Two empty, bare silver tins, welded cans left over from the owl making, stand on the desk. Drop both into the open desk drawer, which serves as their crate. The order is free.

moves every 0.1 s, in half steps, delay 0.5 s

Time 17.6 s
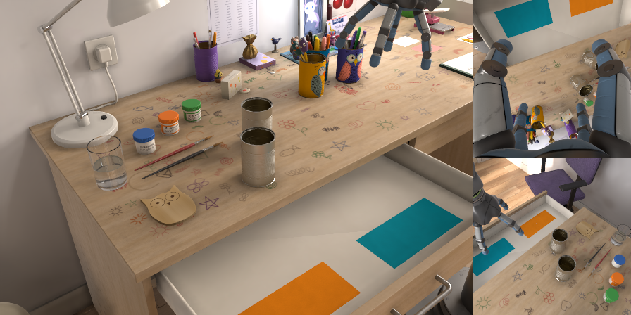C534 R572588478481597488411488543150t500414647i586500647m500586647r414500647e662522533

hold
Ri503500499r497500499
Ri511500495r489500495
Ri517500491r483500491
Ri521500487r479500487
Ri516500489r484500489
Ri511500492r489500492
Ri507500495r493500495
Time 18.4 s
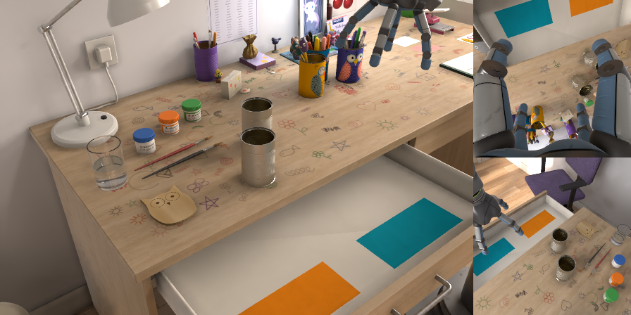C534 R572588478481597488411488543150t500414647i587500646m500586647r413500646e662522533

Ri505500496r495500496
hold
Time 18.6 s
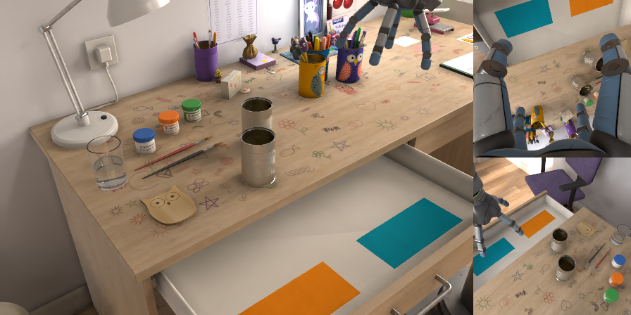C534 R572588478481597488411488543150t500414647i598500641m500586647r402500641e662522533

Re494508508
Ri502500498r498500498e488522521
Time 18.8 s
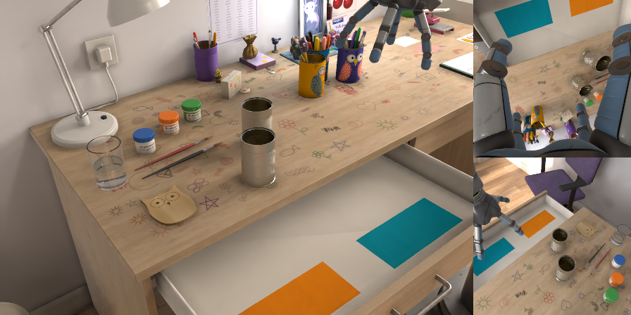C534 R572588478481597488411488543150t500414647i609500634m500586647r391500634e662522533

Re480534533
Re474544538
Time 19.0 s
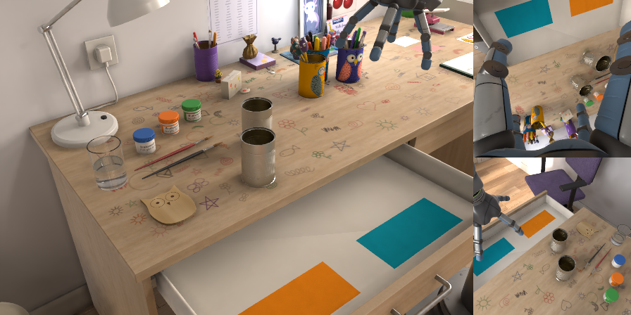C534 R572588478481597488411488543150t500414647i614500630m500586647r386500630e662522533

Re472550541
R497502501t500502500i502500498m500498500r498500498e470552540
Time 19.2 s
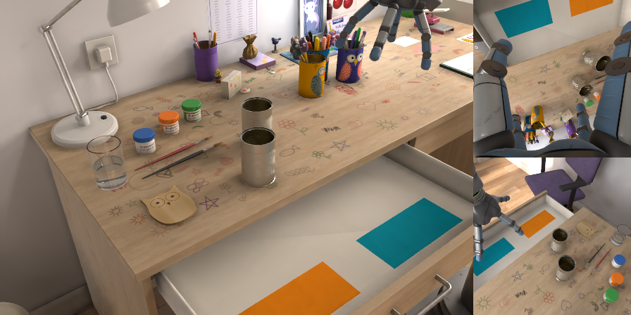C534 R572588478481597488411488543150t500414647i613500631m500586647r387500631e662522533

R484510509495508504500t500508500m500492500e475556541
R467520516490516510500t500512500m500488500e484548538
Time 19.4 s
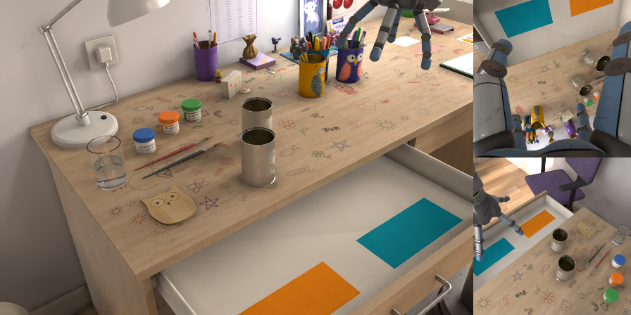C534 R572588478481597488411488543150t500414647i612500631m500586647r388500631e662523534

R446532526483528518500t500511500m500489500
R433540532480534523500t500508500m500490500
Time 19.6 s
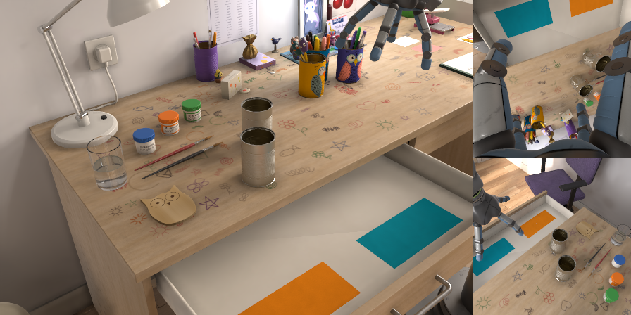C534 R572588478481597488411488543150t500414647i613500631m500586647r387500631e660526537

R423546535476538525500t500506500m500489500
R419548537475540526500t500505500m500489500
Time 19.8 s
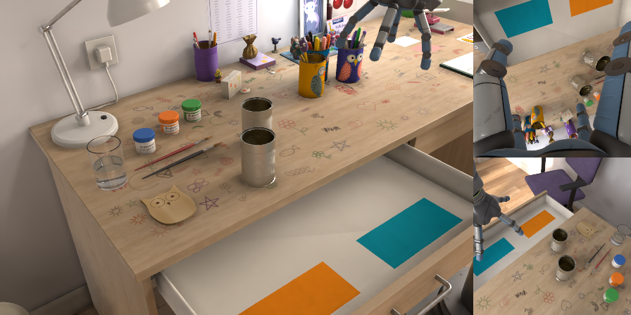C534 R572588478481597488411488543150t500416647i613500631m500584647r387500631e658530540

R418548539474542528500t500506500m500491500
R418548539474542528500t500507500m500496500
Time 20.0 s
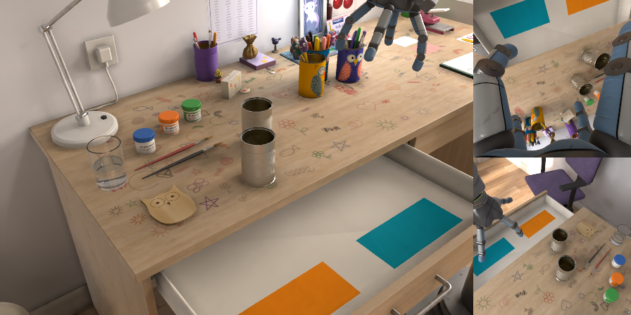C534 R569589479478597486413487547135t500424647i612500631m500575647r388500631e656534543

R418548539474542528500t500507500m500497500
R416548538474542528500t500502500i502500498m500490499r498500498
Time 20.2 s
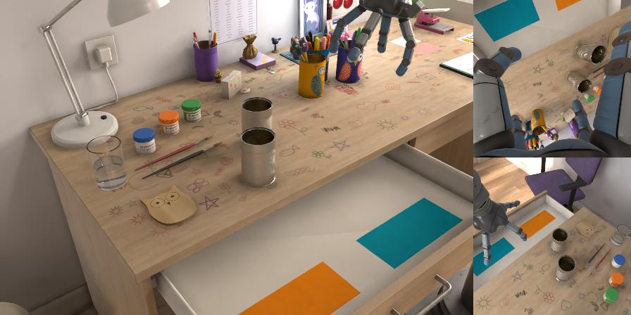C534 R564592482471594483418485556124t500429647i612500631m500570647r388500632e656536545

R416550538474542528500t500497500m500499500
R418550536475542526500t500502500i503500497r497500497
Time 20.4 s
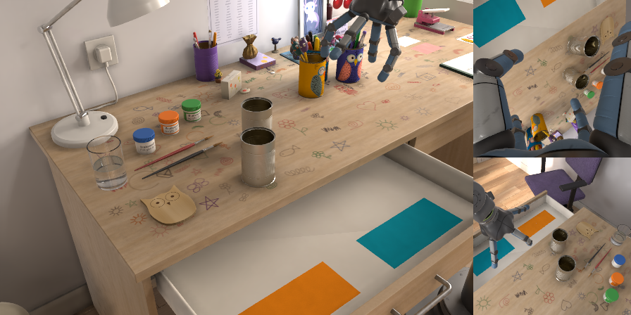C534 R558596484463591481426484565114t500433647i612500631m500563647r388500632e656538547

R416550538475542526500m500504500
R416550538476542528500
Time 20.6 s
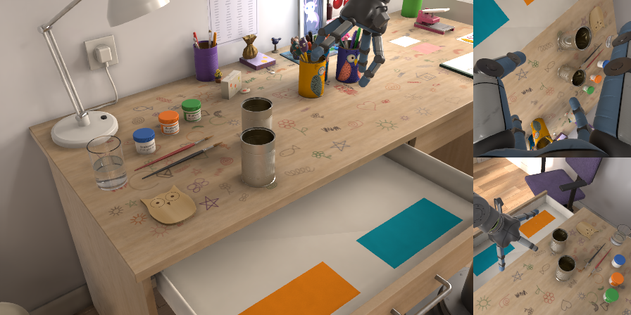C534 R551599487455587479434483574107t500437647i612500631m500560647r388500632e657540549

R416550538475542529500i503500498r497500498
R419548534475540529500
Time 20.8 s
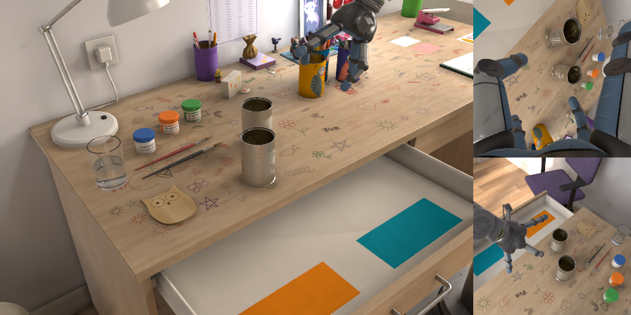C534 R545603490447582479444484581101t500439647i612500632m500555647r388500632e657541550

R424544530475536526500i503500497r497500497
R433540527477532523500e458562512
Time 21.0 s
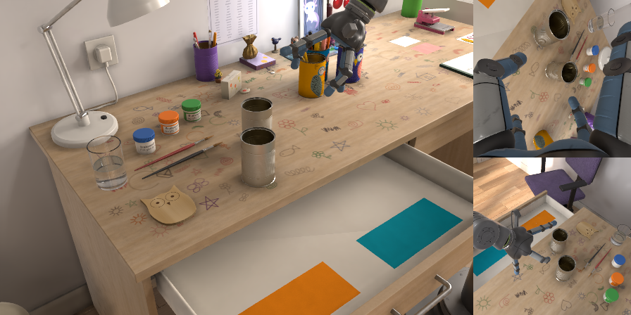C534 R538606493439577480455487588103t500439647i611500632m500558647r389500632e655542550

R450528520484524516500i501500499r499500499e469554513
R471516511e480534508
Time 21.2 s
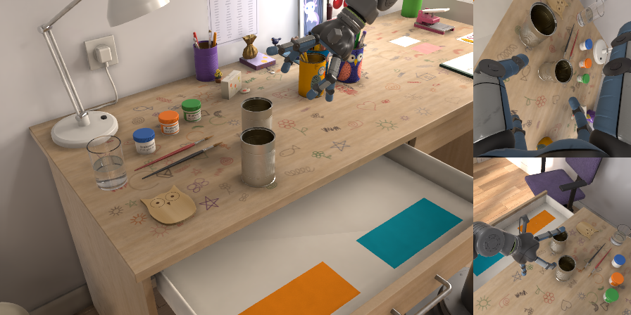C534 R531610496432571483465489593102t500441647i611500632m500559647r389500632e653542548

R486506507497508505500e491518503
Re496506502
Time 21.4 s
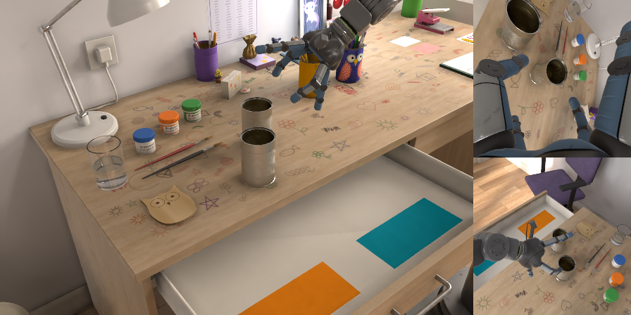C534 R525613499425565486476493597102t500441647i613500630m500559647r387500630e650542547

hold
hold
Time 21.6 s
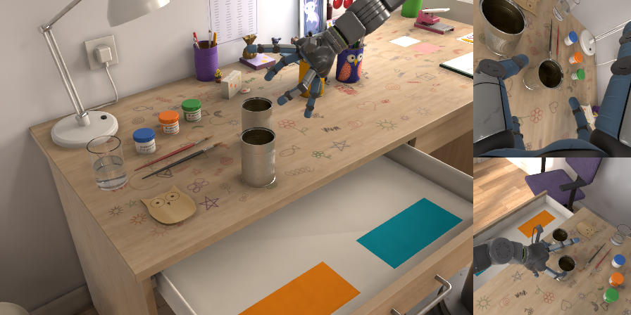C534 R520616501421560488484498599102t500441647i614500629m500559647r386500629e647546547

hold
R495514497
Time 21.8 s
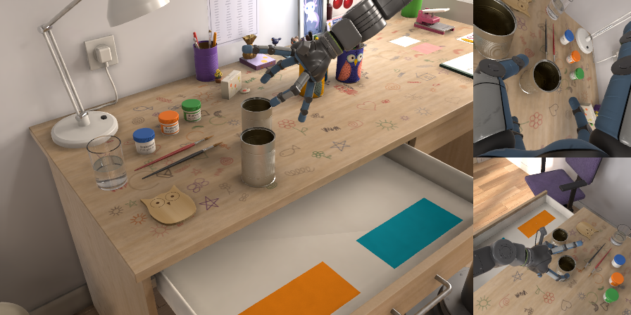C534 R518618502419558490488500599102t500441647i614500629m500559647r386500629e645550548

R487526494501500498500
R477542491501500496500
